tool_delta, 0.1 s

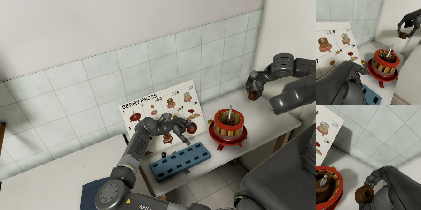R 379 623 808, 0 100 0, -22 0 98, 37, tips 15 19 124, 24 71 125, 6 72 125, -10 43 56, -22 42 51. L 67 711 665, 72 67 -19, -26 0 -97, 59, tips 15 3 124, 15 -97 126, 7 -44 74, -10 -40 66, -21 -39 60. Base. Camera 883, -7 62 78, 99 10 0

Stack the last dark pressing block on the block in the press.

R555500501500500500485t501514497i499493498m500493498r500500500l500500500 L500500500500500500499i500500500m500500500r500500500l500500500 B500500500
